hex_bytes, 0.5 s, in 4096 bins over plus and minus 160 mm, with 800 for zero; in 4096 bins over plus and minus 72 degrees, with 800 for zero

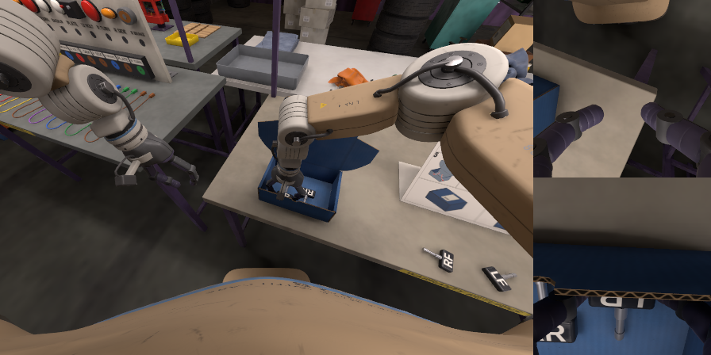R 59 522 290, 0 100 0, -94 1 34, 50, tips 0 -34 146, 0 33 146. L -208 372 244, 24 97 0, -97 24 1, 30, tips 0 23 146, 0 -23 147. Base. Head 0 55. Camera 549, 0 82 57, 100 0 0

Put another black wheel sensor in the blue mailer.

8018078397FC800803819800704820800938834801806800800800800C31800800800800800800800800800800800
